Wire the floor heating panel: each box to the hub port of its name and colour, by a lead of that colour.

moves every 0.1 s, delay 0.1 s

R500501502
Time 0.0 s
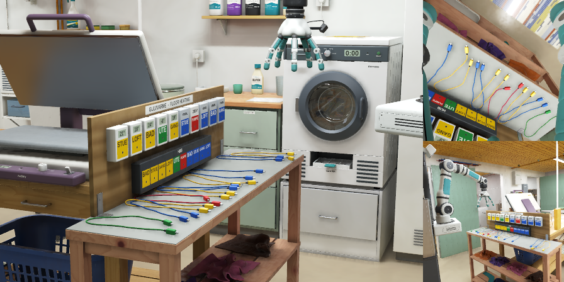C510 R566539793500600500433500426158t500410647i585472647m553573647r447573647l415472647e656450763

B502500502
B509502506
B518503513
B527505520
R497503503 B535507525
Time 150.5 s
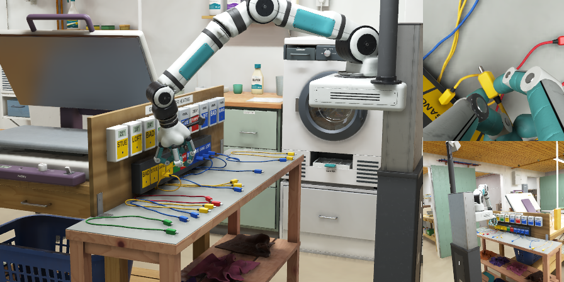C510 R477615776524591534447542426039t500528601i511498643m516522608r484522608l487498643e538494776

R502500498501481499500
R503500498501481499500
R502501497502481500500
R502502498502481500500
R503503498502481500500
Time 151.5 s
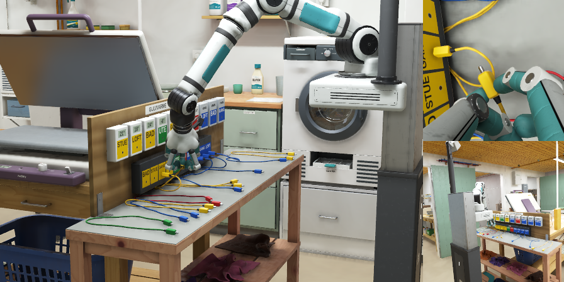C510 R477617774496588547508548412039t500528600i511498643m516522608r484522608l487498644e543487769

R499507501502481501500
R498507502502481501500
R497508502503481501500
R496508502503482502500
R496508503502482502500
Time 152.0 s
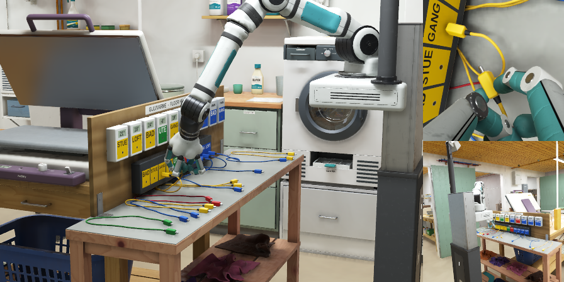C510 R475621774477585547537552423039t500528600i511498643m516522608r484522608l487498644e544485768

R495507504502481502500
R494507505502481502500
R494507505502481502500
R493506506502481503500
R492506507502481503500
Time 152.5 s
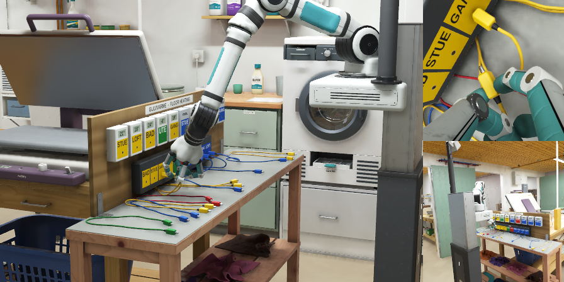C510 R471625776460583539559556442039t500528600i511498643m516522608r484522608l487498644e544485769

R491505507502481503500
R491504507502481503500
R491502507502482503500
R492501507501484503500
R495501504500490502500
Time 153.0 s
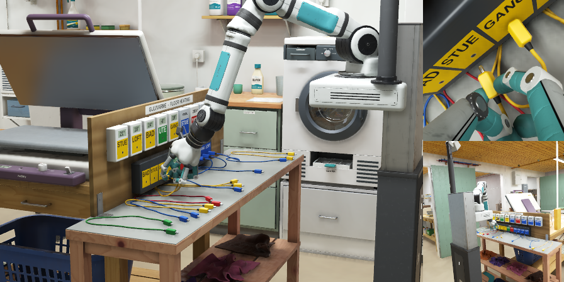C510 R465627779445579526571561466039t500528601i511498643m516522608r484522608l487498644e542486775

hold
R501500500500499500500
hold
hold
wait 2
R498503501
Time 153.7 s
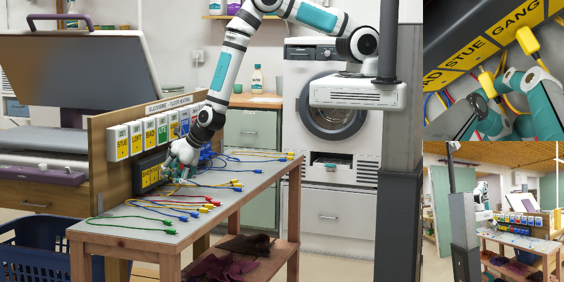C510 R464627780442579523573562471039t500528600i511498643m516522608r484522608l487498644e541485777

R496505502500499500500
R495504503
R496502504
R496500504
R496499503
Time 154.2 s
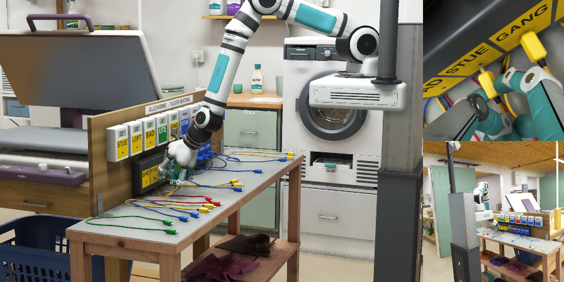C510 R462628781442579522573562471039t500528600i511498643m516522608r484522608l487498644e540487778

R495498503
R493498504
R493498504
R493498504
R494499503
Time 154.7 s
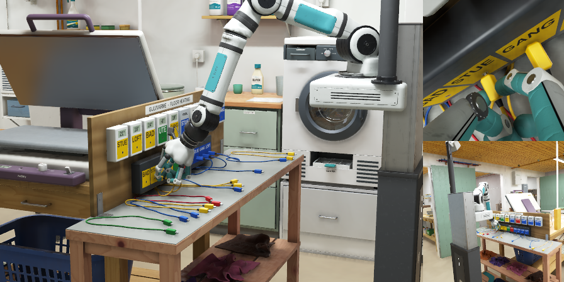C510 R459628782443579522574561471039t500528600i511501642m516522608r484522608l487501643e540488779

R496499503500500501500
hold
R497499502
hold
R497500502
R496501502
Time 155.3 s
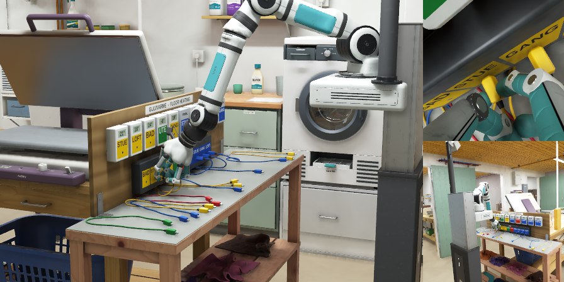C510 R459627782443579522574561472039t500528600i511502642m516522608r484522608l487503642e539488779

hold
hold
hold
R500501502
R502501501
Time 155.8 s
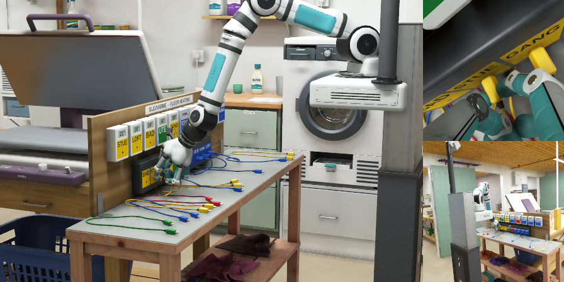C510 R458628782443579522574561472039t500528601i511502641m516522608r484522608l487503642e539488779

hold
R501501501
hold
hold
Ri502498499l499498498
Ri508497500l493497500
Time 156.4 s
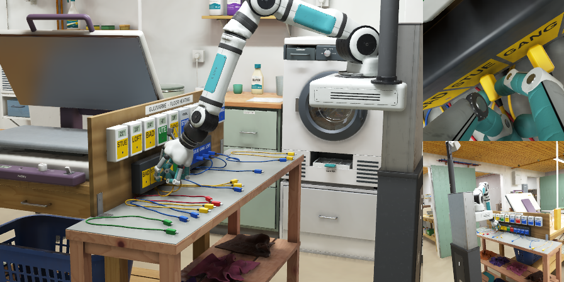C510 R459628782442579522573562471039t500528600i511500642m516522608r484522608l487501643e539488779

Ri507496500l493496500
Ri508497500l493496499
Ri507496502l493496501
Ri503497504l498497503
Ri498498503l503498502
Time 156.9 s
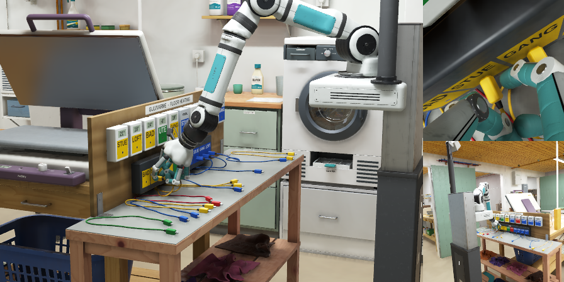C510 R459628782442579522573562471039t500528600i521495642m516522608r484522608l477496642e539488779

R501500500i497499502l505499502
Ri498500502l503499502
hold
hold
R508495498500501500500
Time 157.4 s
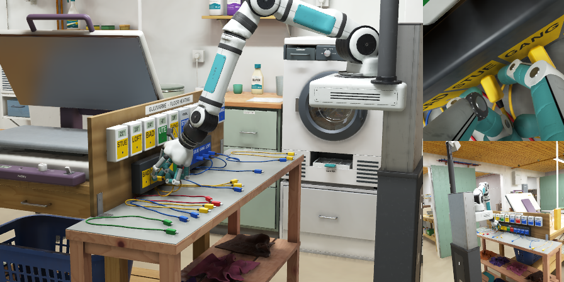C510 R458628782442579522573562471039t500528600i520494647m516522608r484522608l480494646e539488779

R514490496500504500500
R515489494500510500500
R513492495500515500500
R513494495500518500500
R514494497500520499500
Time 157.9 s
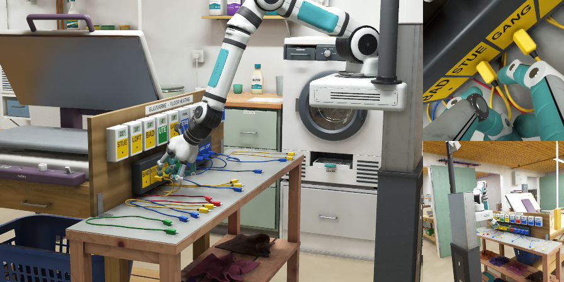C510 R464624780447579531568562460039t500528600i520494647m516522608r484522608l481494646e542484775

R515494497500520499500
R516494498499519499500
R516494500499519500500
R516494501500520500500
R517496503500520499500
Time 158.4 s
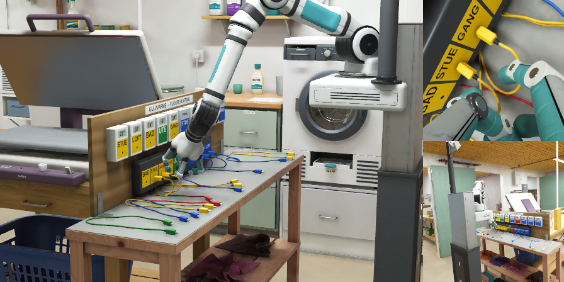C510 R472620779461579547549561438039t500528601i520494647m516522608r484522608l481494646e545483769

R518497505500519499500
R519496506500519500500
R520496508499519500500
R520497510499519500500
R521498513500519499500
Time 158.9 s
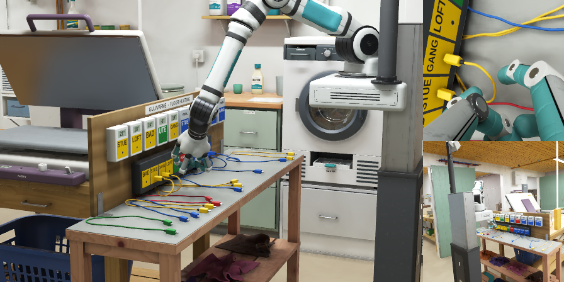C510 R482618782480580556525560424039t500528600i520494647m516522608r484522608l481494646e546483768

R522498514500520499500
R522498516499520500500
R523498519499519500500
R524499521500519500500
R524499523500519500500
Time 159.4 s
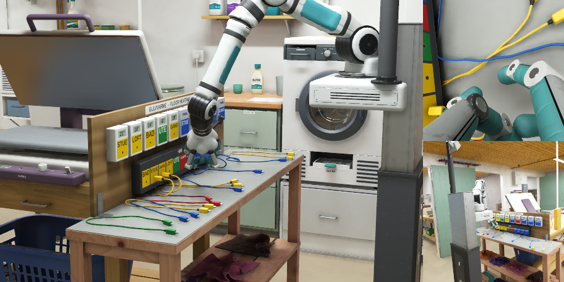C510 R494617790502581559497559419039t500528601i520494647m516522608r484522608l481494646e545481771

R525499525499519500500
R526499527499519500500
R527500529500520500500
R527500531500520500500
R527501533499519500500
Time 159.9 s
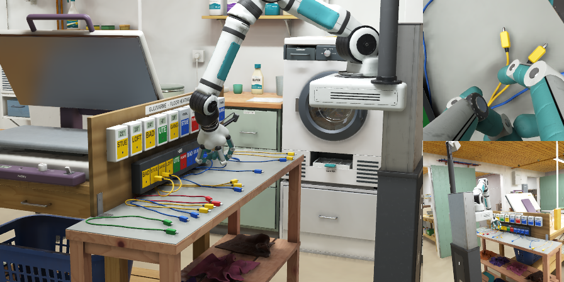C510 R508617804522581554468558425039t500528600i520494647m516522608r484522608l481494646e544478780

R528501535499519500500
R529501537500519500500
R529501538500519500500
R529502540500519500500
R529502541499519500500
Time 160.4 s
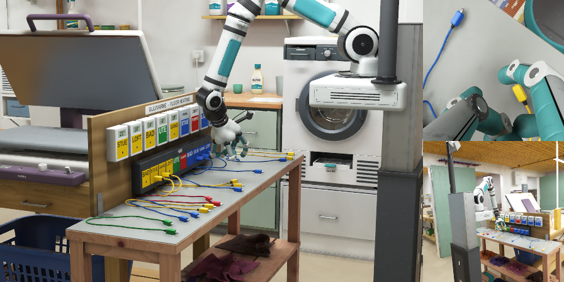C510 R523617823539582542444557440039t500528601i520494647m516522608r484522608l481494646e544475796

R530502542499519501500
R529502544500519501500
R529503544500519500500
R529503545500519500500
R529503546500519500500
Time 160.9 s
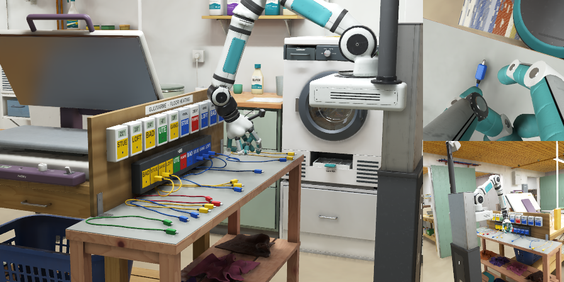C510 R539618845550583524426556463039t500528600i520494647m516522608r484522608l481494646e547474816

R529504546500519501500
R528504546501519501500
R528504546501519500500
R527505545500519500500
R526505544500518500500
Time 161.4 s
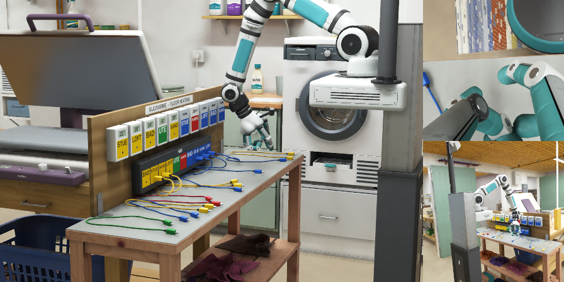C510 R554620870555583505417555492039t500528600i520494647m516522608r484522608l481494646e555476839

R525505544500518501500
R523505543501519501500
R522506541501519500500
R521506539500519500500
R520507537500519501500
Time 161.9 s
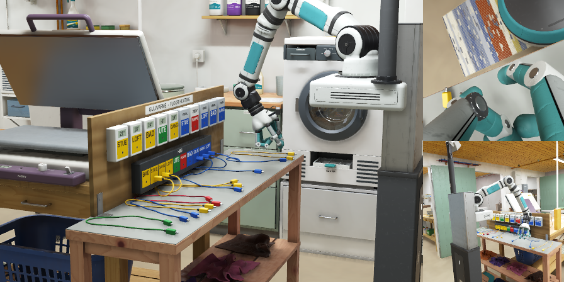C510 R566622892553584486419555521039t500528600i520494647m516522608r484522608l481494646e566483858

R517507534501519501500
R515507532501518500500
R513508529501518500500
R511509525501519501500
R508509521501519501500
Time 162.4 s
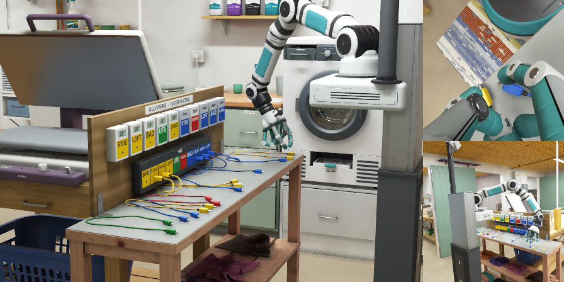C510 R574626909544584469431554548039t500528600i520494647m516522608r484522608l481494646e577494871

R506509517500519500500
R503509512500518500500
R501508507501516501500
R500505503501510501500
hold
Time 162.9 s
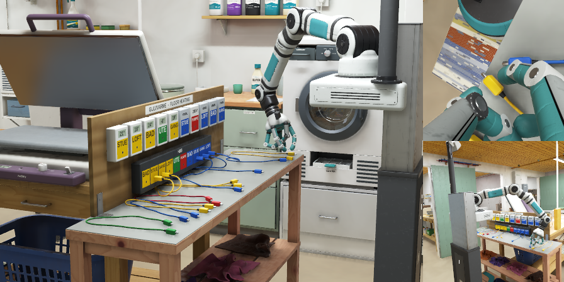C510 R575630916531585457449553568039t500528601i520494647m516522608r484522608l481494646e584505878

hold
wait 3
R501500498
hold
hold
hold
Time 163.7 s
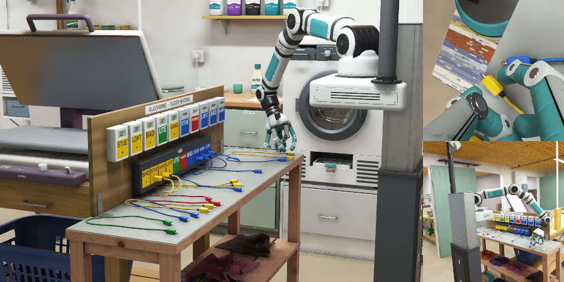C510 R575631916531585457450553569039t500528600i520494647m516522608r484522608l481494646e584505878

R501503501500494499500
R501506503500488499500
R501509502500485500500
R500511501500485500500
R500512500501487500500
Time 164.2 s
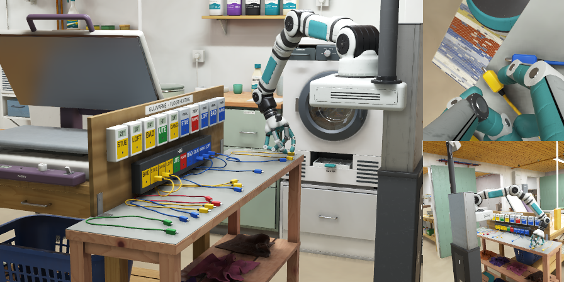C510 R576633918538585462439553559039t500528600i520494647m516522608r484522608l481494646e582507877

R500512500501490500500
R501511499
R501510499
R501506499
hold
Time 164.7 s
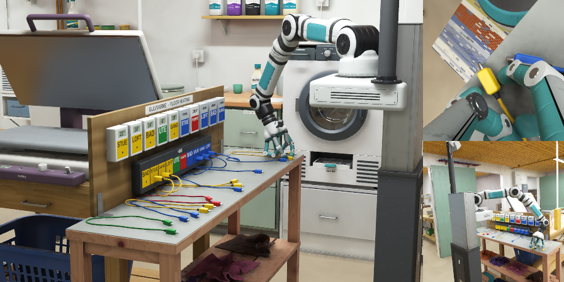C510 R576639918542585467433553552039t500528601i520494647m516522608r484522608l481494646e580511877

R500501499
hold
Ri494502500l508503500
Ri496501500l516505491
Ri486505493l516505490
Ri484506490l516505489
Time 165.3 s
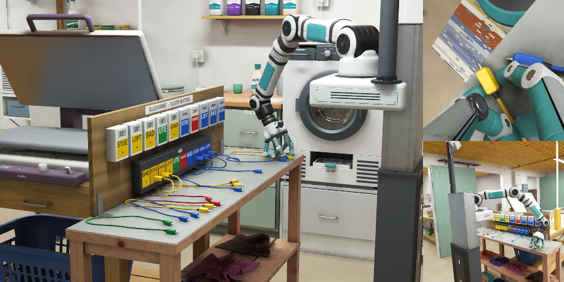C510 R576639918542585467433553552039t500528600i517494647m516522608r484522608l488496645e580511877

Rl515504489
Ri486504492l516502489
hold
Rl515500489
hold
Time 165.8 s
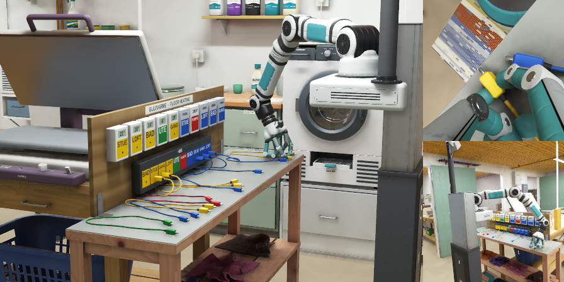C510 R576639918542585467433553552039t500528601i515496646m516522608r484522608l491500641e580511877

hold
Ri498501496l492497500
Ri503499498
Ri507497500l492497500
R501500499i510496502l492497499
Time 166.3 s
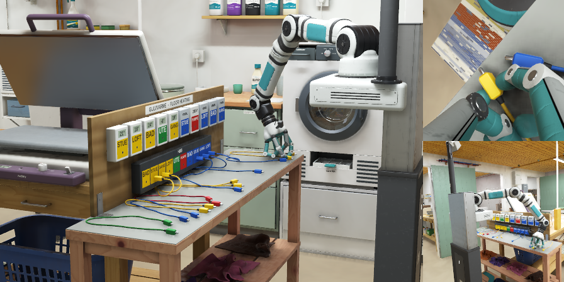C510 R576639918542585467433553552039t500528600i515497643m516522608r484522608l486498641e580511877

Ri504498502l493496503
Ri499500502l498497504
Ri497500501l503499502
Rl503500502
Rl501500503
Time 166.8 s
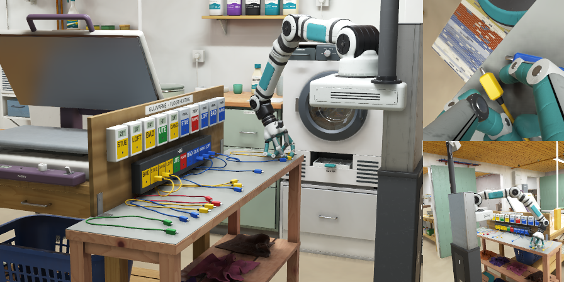C510 R576639918542585468433553552039t500528600i521494646m516522608r484522608l479494644e580511877

hold
hold
R498501501500499500500
R496502502500498500500
R496502501
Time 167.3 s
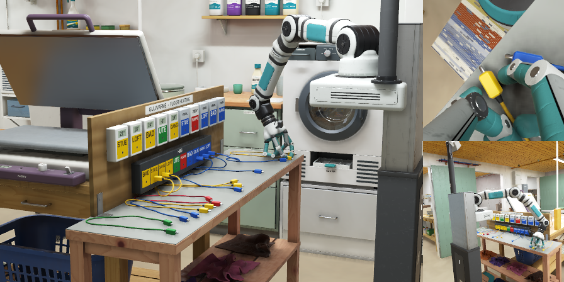C510 R575639918542585468433553551039t500528600i520494646m516522608r484522608l480493647e580511877

Rl501502499
Ri499501501l501503499
Ri499502501l501505499
Ri493504500l507506500
Ri484506491l516506491
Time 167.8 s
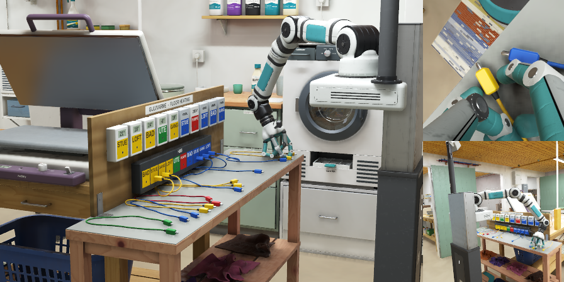C510 R574639919543585468432553551039t500528600i519493647m516522608r484522608l481494646e579512877

Ri485506491
Ri489504492
Ri490503494l509502494
Rl509501495
hold
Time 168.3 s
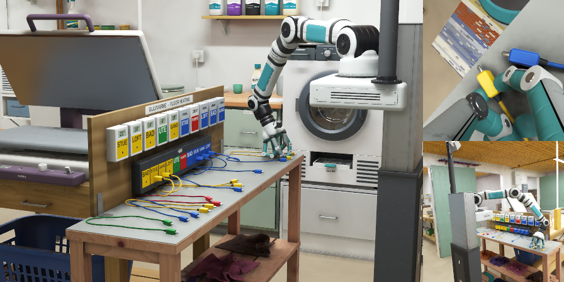C510 R575639919543585468432553551039t500528601i512497644m516522608r484522608l487498643e579512877

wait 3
R495496502500497501500
R488491504500493500500
R483484505500488500500
R483481504500483500500
R483477503500481500500
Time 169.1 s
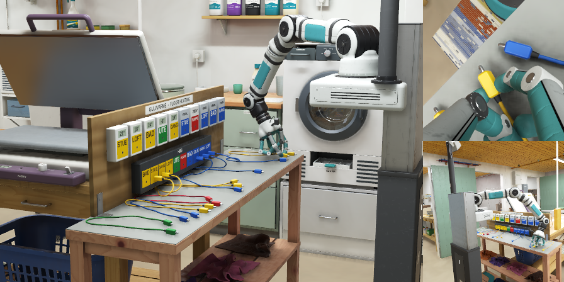C510 R570636921546585472428553544039t500528600i513498644m516522608r484522608l487498643e576511875

R483474502500480499500
R483472501500480499500
R483471498500481499500
R481470494500481500500
R480470489500481500500
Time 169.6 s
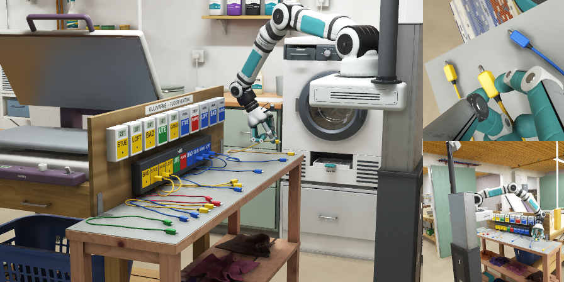C510 R561622922553584490417554515039t500528600i513498644m516522608r484522608l487498643e570499868

R480471483500481499500
R479472479500480499500
R479473475500480499500
R479474471500481500500
R479477467500481500500
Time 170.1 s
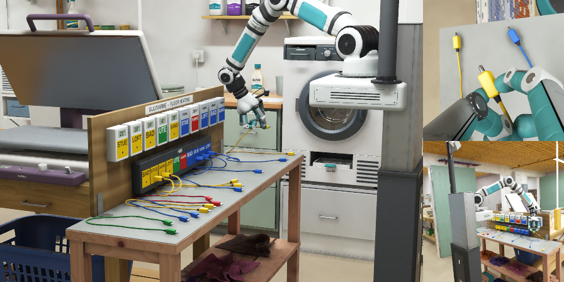C510 R550606914554584510418555484039t500528600i513498644m516522608r484522608l487498643e565482855

R478481464500481499500
R478485461500481499500
R479489459500481499500
R480494456500481500500
R481497454500481500500
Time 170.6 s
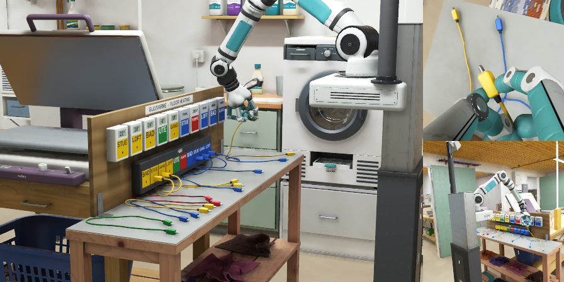C510 R537596895548583529429556457039t500528600i513498644m516522608r484522608l487498643e562468838

R482499452500480500500
R482500451500480500500
R482501449500481500500
R483501449500481500500
R483502449500481500500
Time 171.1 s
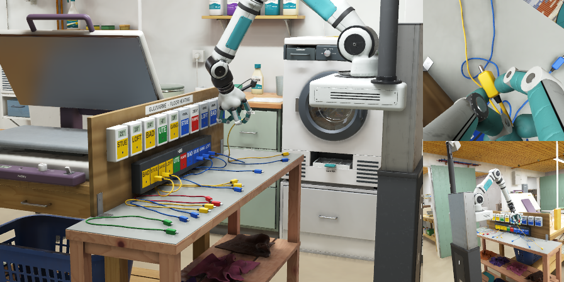C510 R526595869535582545450557435039t500528601i513499644m516522608r484522608l487498643e559461821

R483503450500481500500
R484505450500481500500
R484507451499481500500
R484509452499480500500
R484512454500480500500
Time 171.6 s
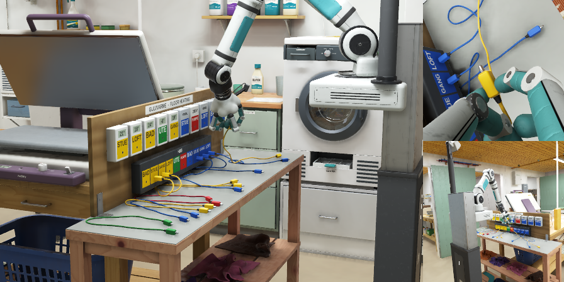C510 R516597842517582555476557422039t500528600i513499644m516522608r484522608l487498643e557459803

R484514455500481500500
R483516458500481500500
R482517461500480500500
R482518465500480501500
R481519468500481501500
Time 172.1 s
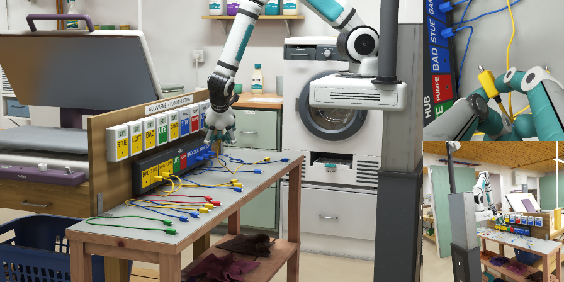C510 R506604819497581558506558419039t500528601i513499644m516522608r484522608l487498643e554463789

R481520471500481500500
R481520475500480500500
R482520479500480501500
R482519484499480501500
R483518489499480501500
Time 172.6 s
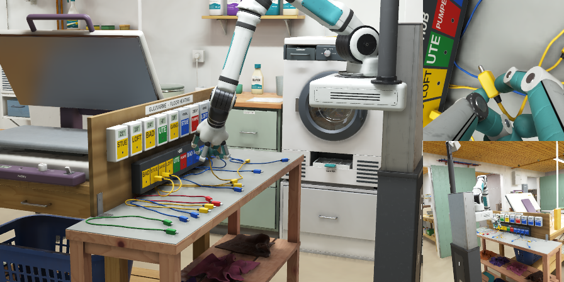C510 R494615804476581554534559427039t500528600i513499644m516522608r484522608l487498643e549471780

R484517494500480501500
R484517498500481501500
R485515503500481501500
R485512507500480501500
R485510510500480501500
